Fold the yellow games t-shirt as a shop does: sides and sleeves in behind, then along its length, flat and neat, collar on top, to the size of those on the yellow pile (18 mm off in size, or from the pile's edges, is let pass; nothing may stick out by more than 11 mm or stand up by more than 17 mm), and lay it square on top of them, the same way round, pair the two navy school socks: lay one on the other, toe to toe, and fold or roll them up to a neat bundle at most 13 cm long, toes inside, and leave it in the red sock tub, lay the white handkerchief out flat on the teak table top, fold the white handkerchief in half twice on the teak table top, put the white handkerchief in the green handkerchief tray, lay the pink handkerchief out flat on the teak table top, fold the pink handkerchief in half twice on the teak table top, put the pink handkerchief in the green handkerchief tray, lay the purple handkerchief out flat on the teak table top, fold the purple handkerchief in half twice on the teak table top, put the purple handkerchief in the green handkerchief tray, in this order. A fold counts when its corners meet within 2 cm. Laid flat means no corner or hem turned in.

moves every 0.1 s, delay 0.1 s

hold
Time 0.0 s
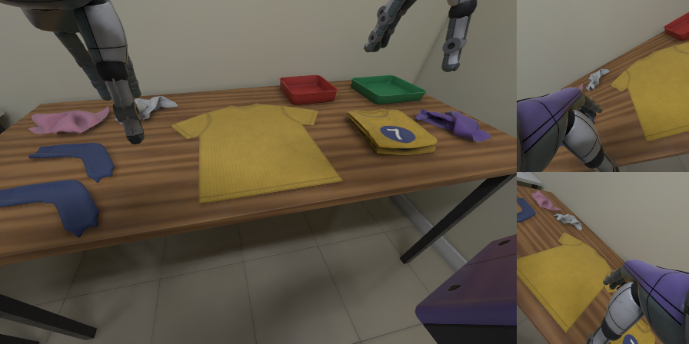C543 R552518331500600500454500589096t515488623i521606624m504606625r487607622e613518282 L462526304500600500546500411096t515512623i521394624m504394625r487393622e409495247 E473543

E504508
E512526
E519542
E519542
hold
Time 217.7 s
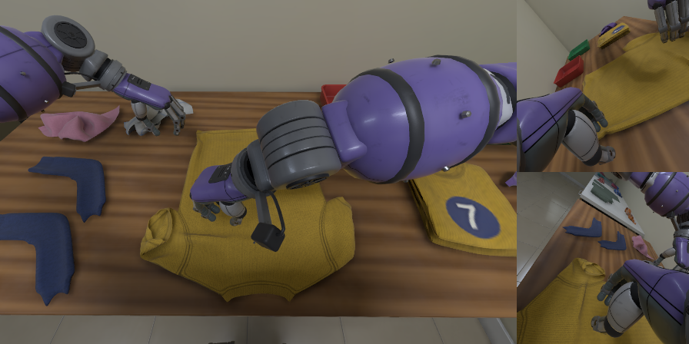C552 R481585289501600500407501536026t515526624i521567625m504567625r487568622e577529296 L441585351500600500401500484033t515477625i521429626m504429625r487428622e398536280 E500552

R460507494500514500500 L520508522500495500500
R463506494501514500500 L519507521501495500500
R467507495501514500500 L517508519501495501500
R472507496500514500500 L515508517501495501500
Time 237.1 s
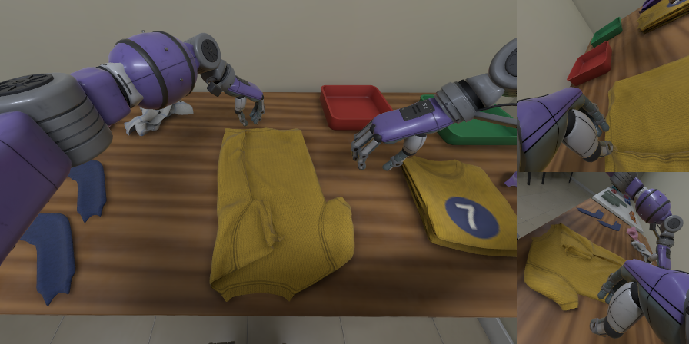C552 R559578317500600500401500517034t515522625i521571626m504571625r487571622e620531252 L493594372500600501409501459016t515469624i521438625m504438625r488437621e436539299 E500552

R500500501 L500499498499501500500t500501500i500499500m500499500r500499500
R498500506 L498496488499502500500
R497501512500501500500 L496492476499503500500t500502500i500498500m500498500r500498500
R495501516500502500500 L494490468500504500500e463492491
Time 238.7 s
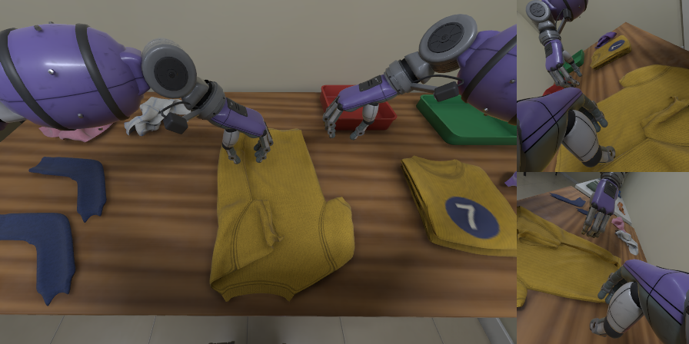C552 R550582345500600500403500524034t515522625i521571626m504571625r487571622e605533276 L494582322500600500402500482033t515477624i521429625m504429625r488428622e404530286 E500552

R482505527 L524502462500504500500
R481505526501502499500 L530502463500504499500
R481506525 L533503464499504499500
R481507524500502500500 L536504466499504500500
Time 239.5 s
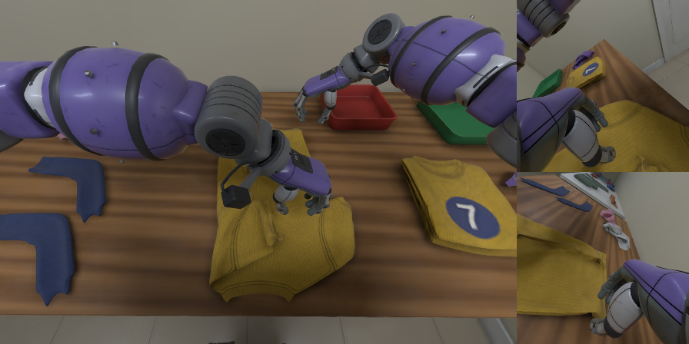C552 R535586365500600499404500528034t515522625i521571626m504571625r487571622e582536293 L519584292500600499400500494033t515477624i521429625m504429625r488428622e421529295 E500552

R491508510 L529507485500504499500
R492508507501501500500 L524506489
R494508506 L520507493500503500500
R496509504 L516508497
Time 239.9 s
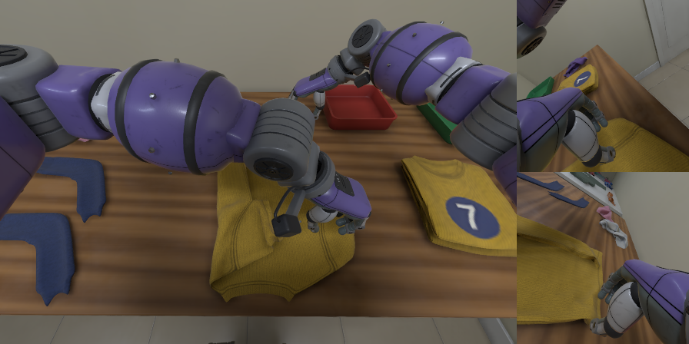C552 R531590370500600500405500530034t515522625i521571626m504571625r487571622e575538296 L532587285500600499400500498033t515477624i521429625m504429625r488428622e435532300 E500552

R496510503 L513510498
R498510503 L510512499
R498510503 L509513500
R498510502 L508514500
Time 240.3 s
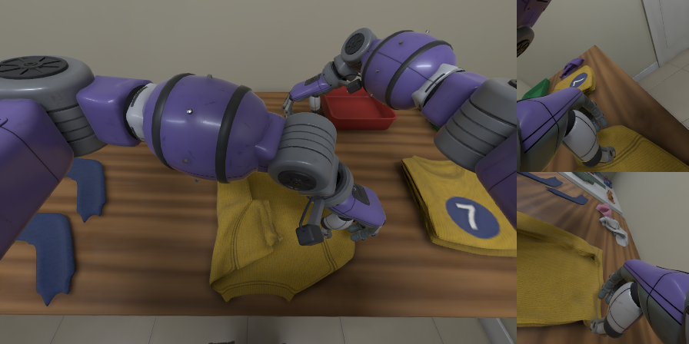C552 R529594372500600500405500530034t515522625i521571626m504571625r487571622e571540297 L538591284500600499400500500033t515477624i521429625m504429625r488428622e441535300 E500552

R498510502 L507514501
R499509501 L507514500
R499508500 L506512500
R500505500 L503507500
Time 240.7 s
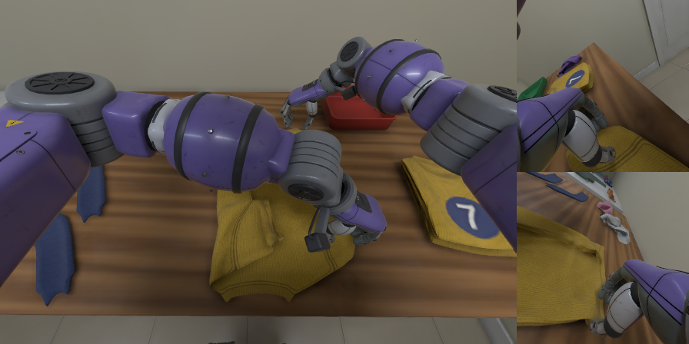C552 R528598372500600500405500530034t515522625i521571626m504571625r487571622e568542297 L541597284500600499400500500033t515477624i521429625m504429625r488428622e445539300 E500552

hold
hold
hold
R500501497 L500502501
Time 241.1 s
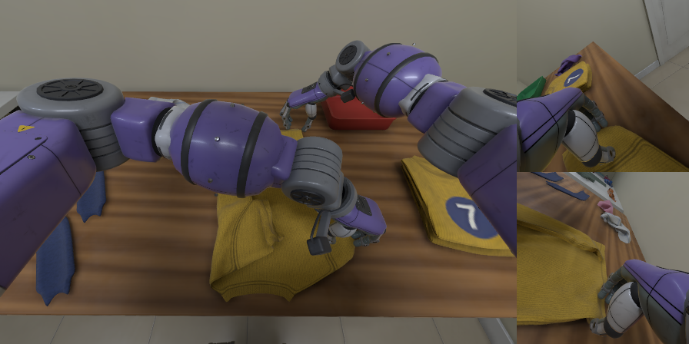C552 R528599372500600500405500530034t515522625i521571626m504571625r487571622e568542297 L542599284500600499400500500033t515477624i521429625m504429625r488428622e445541300 E500552

R499504491 L500504501
R499506487 L499506500
R499507485 L499507500
R498507487 L499508501
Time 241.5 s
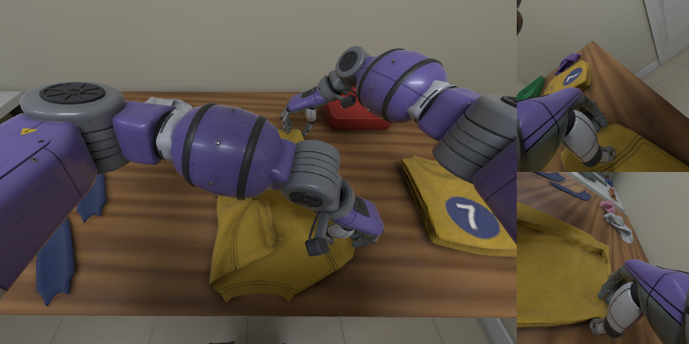C552 R528601369500600501405500530034t515522625i521571626m504571625r487571622e573543295 L542601284500600499400500500033t515477624i521429625m504429625r488428622e445542300 E500552

R498509490 L500509501
R499510493 L500510500
R500510497 L500511500
R500510499 L500512500
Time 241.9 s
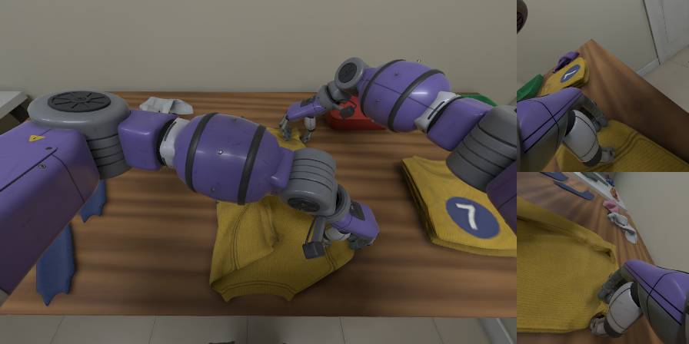C552 R527605365500600501405499531034t515522625i521571626m504571625r487571622e578546293 L542605285500600499400500500033t515477624i521429625m504429625r488428622e445544299 E500552

R500512500 L499512500
R501510500 L499511500m500498501
R502508499 L499508500i501498501
R502506499i500503501m501503502 L499505500t500499501
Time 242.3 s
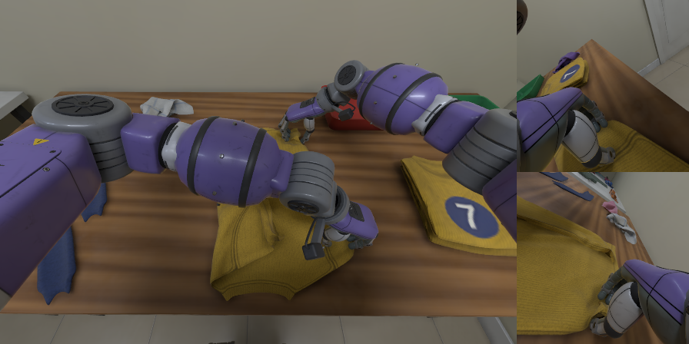C552 R527605366498600502405498530032t515522625i521569625m504569624r487571622e578547293 L542605285501600500400501500033t515478624i521430625m504430624r488428622e445545300 E500552

R502506499m501504502 L499504500
R501505499t500502499i500501500m500502501r500496500 L498504500i500499500r500503500
R500505500t501514497i500493499m500498500r500494500 L497504500t501486497i500508498m500504499r500507500
R498505500t502528491i500485496m500493498 L496503500t503471491i499517496m500509498
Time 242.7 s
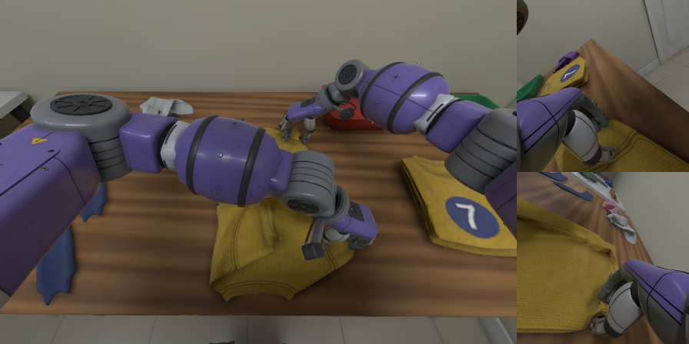C552 R527605365499600501405498531031t515524624i521570625m504570625r487569622e578547293 L542605285500600500400500500033t515477625i521429625m504429625r488430622e445545299 E500552

R498504500t504539483i499477493m500489497 L496503500t505459481i499525492m500513496
R498503500t504533483i499479492m500489497r500497500 L497502501t505467483i499521492m500512497r500504500
R498503501t503523488i499482493m500491498r500496500 L497502500t503479489m500509498r500505500
R498503501t503523487i499481493m501491498r500496500 L497502500t504479488i499519492m501507498r500505500
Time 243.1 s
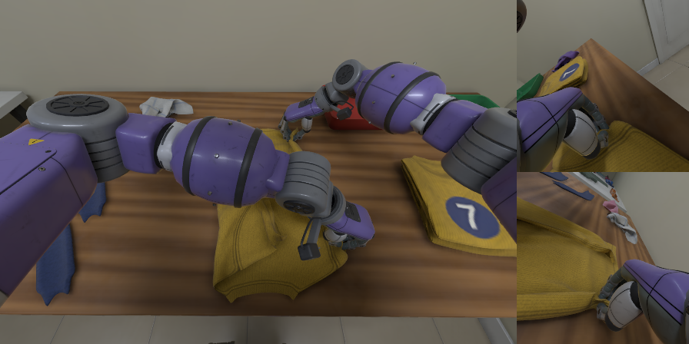C552 R526605365499600501405499530000t517546618i521560623m504562622r487564622e577547293 L541606285500600500400500500000t516453618i521441623m504442621r488437622e444545299 E500552

R498503501t504524486i499479492m501491497r500496500 L496503500t504479489m501506499r500505500
R497504501t504525485i500478491m501490497r500496500 L496503501t505477487i500522491m501506498r500504500
R497504501t504526485i501477491m500490497 L496503501t505476486i502523491m500507498r500503500
R498504501t504527484i499477490r500497500 L496504501t505475485i500524490m500508497r500503500
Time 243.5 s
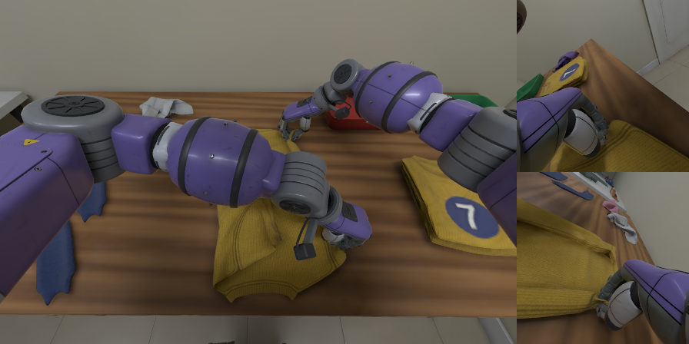C552 R525605366499600501405499531000t518546619i524559624m504559623r487559622e576547294 L539605285501600500400501500000t517452618i522441624m505444622r488442622e442545299 E500552

R499504500t503527484m500492497r500497500 L496504500t503475485i496524490m500508497r500503500
Ri498476489m501492497 L495504501t504474484i498525489r500503500
L495504501m500508497
R500504500t504527483i498475489r500499500 L495504501t504473483i497526488m500508496r500502500
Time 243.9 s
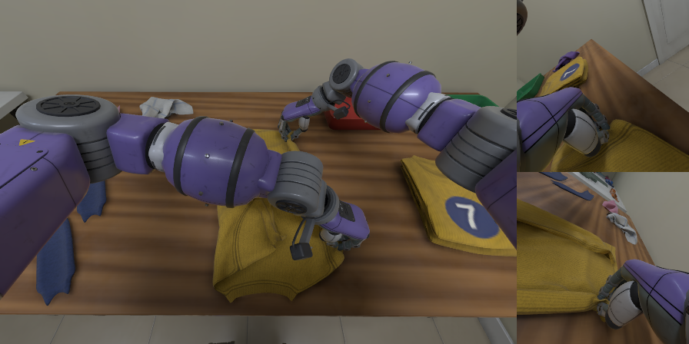C552 R524605366499600501405499530000t516548619i522560624m504556623r487556622e575547294 L538605285501600499400501500000t516452619i521441625m504446623r488446622e441545299 E500552

Rt504528483m501491497r500499500 L496503501
R500504500 L496503501t505472483i499527488m501508497r500502500
Ri499474488r500499500 L496504500
Rt505529482m501490496r500498500 L496504500m501508496
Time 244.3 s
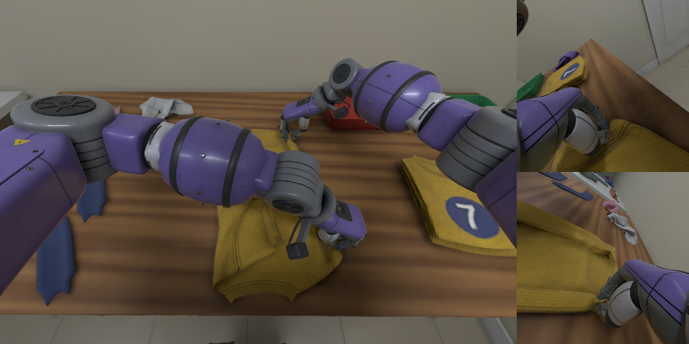C552 R524605366499600501405499530000t516547620i521560625m504556623r487555622e575546294 L537605285501600499400501500000t516452619i521441625m503448623r488447622e440545299 E500552

R500503500i499473488 L497504501t505471482i498528487m501508496r500502500
hold
Rt505530481
Rm501490495r500499500 Lt504470481i497529487m502509496
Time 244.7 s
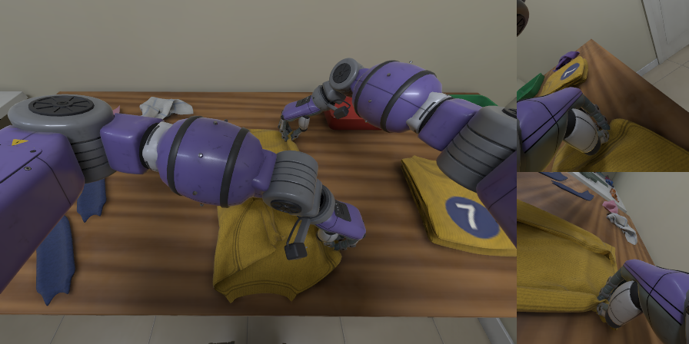C552 R524605366499600501405499530000t516547620i521559625m504555624r487553622e576546294 L537605285501600499400501500000t517452620i522441626m503448623r487449622e439545299 E500552

hold
Ri498473487 Li497529486
R500504500 Lt504469480i497529486m500509495r500501500
hold
Rm500489495
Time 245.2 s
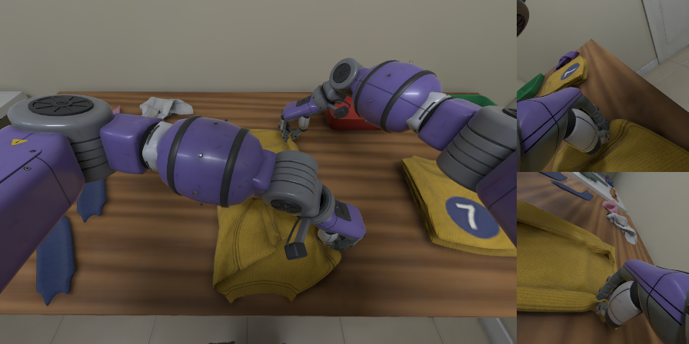C552 R524605366499600501405499531000t517547620i523559626m505555624r487552622e576546294 L537605285501600499400501500000t517453620i522441626m505448623r487450622e439545299 E500552

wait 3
R500501500499500498500 L498500500500500499500
R500498500498500497500 L497495500501499497500
R499496500 L497492501501499495500m500510495
R498495500499500498500t504531481 L496491500500500494500
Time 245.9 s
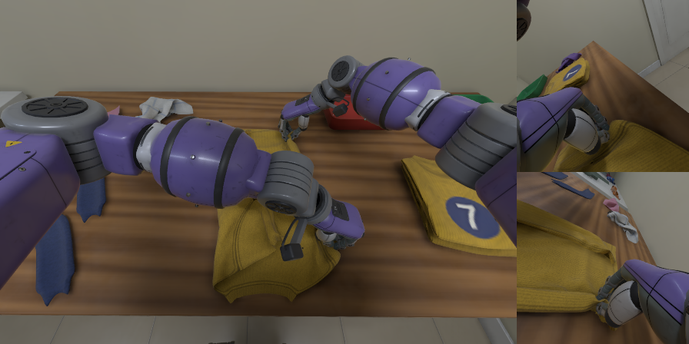C552 R524604366502600499405502531000t517547620i523559626m504555624r487552622e575546294 L536604285504600500400504499000t517453621i522441626m505448623r487450622e438545298 E500552

R498494500 L495490500500500494500i497530486r500501499
R497494500499500498500i496472487r500499500 L493490500500500493500t505468480
R496494500499500498500t504531480 L490490500500500492500i497530485
R495494501500500498500i496471486m500488494 L488491500500500491500t504467479r500501500
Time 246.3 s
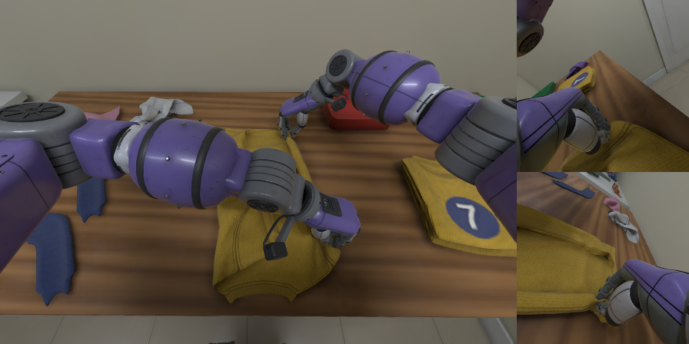C552 R524602366504600498405505531000t517548621i523560626m504555624r487552622e574544295 L534599285514599500401514499000t517453621i522442627m504449624r487451621e431546296 E500552

R495494500500500498500 L486492500500500491500i497531485
R494495500499500498500t504532479r500499500 L485493500500500491500
R494496500499500497500i497470486 L483494500500500491500
R494497500499500497500 L482495500500500491500m500511494
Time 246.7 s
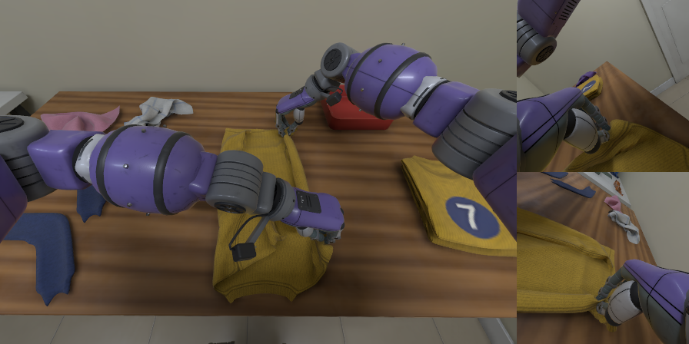C552 R521599366507600497405508531000t516548621i522560626m503552623r487551622e572542296 L528596285527596501404527499000t516453621i522441627m504449624r487452621e420548292 E500552

R493497500 L482497499500501490500
R493498500499500498500 L482499500500501490500
R494499500499500498500 L483501500499500490500t505467479i497532484m503508496r500501500
R494500500499500498500 L484503500499500491500e481491488
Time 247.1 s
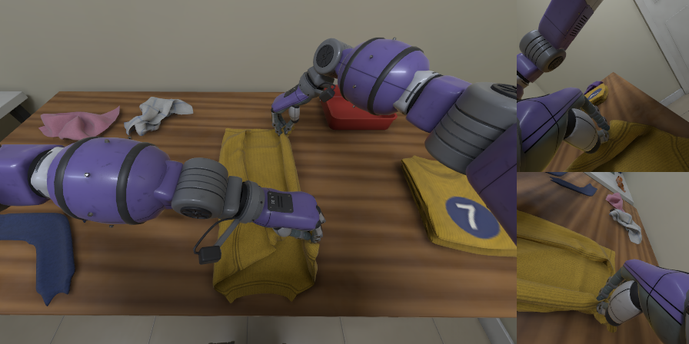C552 R519598366511599496405511530000t516548621i521560626m503552623r487550622e569541297 L521594285540592501408540500000t516452621i521441627m502451623r488452621e408548285 E500552

R495501500500500498500 L486504499500500491500e485487492
R495502501500500498500 L488504500500500492500t504467478m501509494e490485496
R496502500499500498500 L490505500500500492500m500510494
R497502500499500498500 L492505501500500492500
